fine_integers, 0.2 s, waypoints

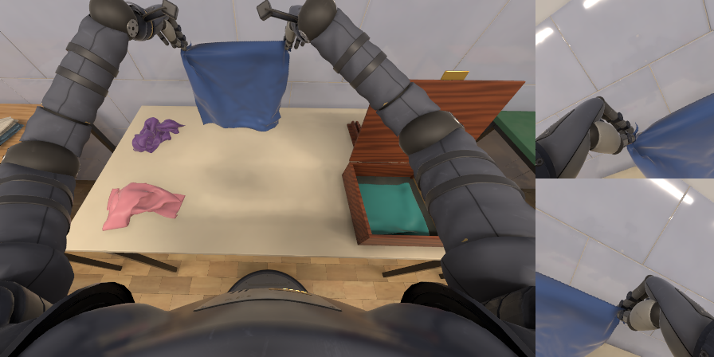R 761 -60 366, 48 16 -86, 87 -10 47, 0, tips 15 43 124, 22 50 126, 6 47 125, -12 47 122, -28 49 109. L 764 255 367, 48 -17 -86, -88 -8 -47, 0, tips 17 -38 125, 22 -50 126, 6 -48 126, -13 -47 121, -28 -49 109. Base. Head 0 57. Camera 120 0 623, 54 0 -84, 0 -100 0
76062,-5976,36647,20630,19408,7059,0,1487,4292,12417,2204,5004,12556,553,4667,12521,-1244,4727,12160,-2769,4920,10938,76401,25505,36708,-20442,19703,-7101,0,1689,-3764,12528,2233,-5032,12571,643,-4795,12595,-1268,-4725,12114,-2791,-4906,10926,0,0,0,-8,9991

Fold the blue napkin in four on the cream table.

74159,-5982,34207,21135,19923,6732,12,1840,7099,11034,1896,3239,11772,510,3916,12116,-1236,4784,12188,-2748,4978,10935,74500,25542,34265,-20407,20681,-6847,0,1911,-7184,10856,1859,-3105,11649,487,-3841,12096,-1267,-4768,12112,-2777,-4933,10925,3,0,-2,94,10017
